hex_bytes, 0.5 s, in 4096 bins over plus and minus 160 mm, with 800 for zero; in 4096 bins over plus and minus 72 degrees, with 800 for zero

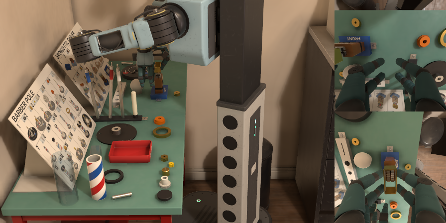R -79 770 1877, 0 100 0, 100 0 -6, 19, tips 19 -18 129, 19 18 130, -19 18 130, -19 -18 130. L -119 787 1754, 1 100 0, -6 0 -100, 22, tips 19 19 131, 19 -20 131, -19 -19 131, -19 19 131. Base. Camera 906, -2 47 88, 100 5 0

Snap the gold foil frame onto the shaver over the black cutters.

80080194880780A7E3F4C800800800800800800800800800800800800800800800800800800CC6800800800800800800800800800800800800800800800
